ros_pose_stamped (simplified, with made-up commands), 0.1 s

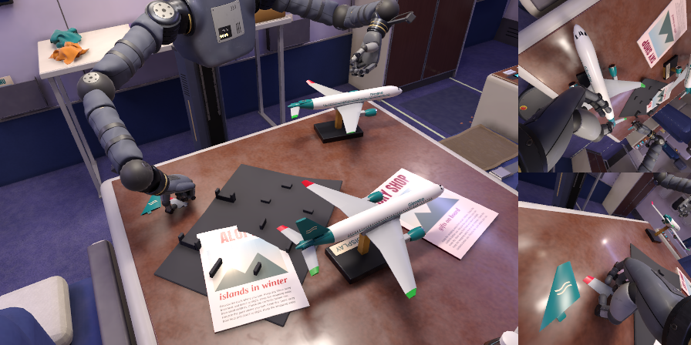R 437 -488 721, 0 2 -100, -24 97 2, 11, tips 17 28 106, 18 65 108, 6 44 66, -10 41 59, -22 40 53. L 544 144 946, -9 -99 -8, -23 -6 97, 16, tips 15 -32 124, 24 -62 125, 6 -62 126, -10 -41 66, -21 -39 59. Base. Camera 1184 -828 1444, -59 51 -62, 69 72 -7
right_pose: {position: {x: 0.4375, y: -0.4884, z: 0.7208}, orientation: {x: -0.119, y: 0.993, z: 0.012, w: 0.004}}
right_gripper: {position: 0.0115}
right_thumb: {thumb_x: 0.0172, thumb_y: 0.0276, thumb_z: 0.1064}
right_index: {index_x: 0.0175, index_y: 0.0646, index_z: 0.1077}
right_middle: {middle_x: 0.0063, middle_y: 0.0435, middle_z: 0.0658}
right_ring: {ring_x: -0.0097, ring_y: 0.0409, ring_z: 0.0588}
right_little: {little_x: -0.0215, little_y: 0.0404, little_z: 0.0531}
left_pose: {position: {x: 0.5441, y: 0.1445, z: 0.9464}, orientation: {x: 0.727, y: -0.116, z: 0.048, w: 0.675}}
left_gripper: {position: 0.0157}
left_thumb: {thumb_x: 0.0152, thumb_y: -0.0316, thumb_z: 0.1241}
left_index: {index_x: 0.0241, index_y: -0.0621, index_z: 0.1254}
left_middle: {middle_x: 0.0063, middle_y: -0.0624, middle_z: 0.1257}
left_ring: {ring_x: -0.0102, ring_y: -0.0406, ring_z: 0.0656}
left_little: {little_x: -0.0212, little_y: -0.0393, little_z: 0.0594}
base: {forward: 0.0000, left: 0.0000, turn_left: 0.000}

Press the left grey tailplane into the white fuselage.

right_pose: {position: {x: 0.4365, y: -0.4881, z: 0.7206}, orientation: {x: -0.119, y: 0.993, z: 0.013, w: 0.002}}
right_gripper: {position: 0.0000}
right_thumb: {thumb_x: 0.0172, thumb_y: 0.0305, thumb_z: 0.1052}
right_index: {index_x: 0.0181, index_y: 0.0588, index_z: 0.1057}
right_middle: {middle_x: 0.0063, middle_y: 0.0445, middle_z: 0.0640}
right_ring: {ring_x: -0.0097, ring_y: 0.0419, ring_z: 0.0579}
right_little: {little_x: -0.0213, little_y: 0.0405, little_z: 0.0529}
left_pose: {position: {x: 0.5444, y: 0.1440, z: 0.9462}, orientation: {x: 0.727, y: -0.116, z: 0.048, w: 0.675}}
left_thumb: {thumb_x: 0.0151, thumb_y: -0.0322, thumb_z: 0.1243}
left_index: {index_x: 0.0240, index_y: -0.0625, index_z: 0.1249}
left_middle: {middle_x: 0.0059, middle_y: -0.0630, middle_z: 0.1253}
left_ring: {ring_x: -0.0103, ring_y: -0.0405, ring_z: 0.0655}
left_little: {little_x: -0.0215, little_y: -0.0393, little_z: 0.0587}
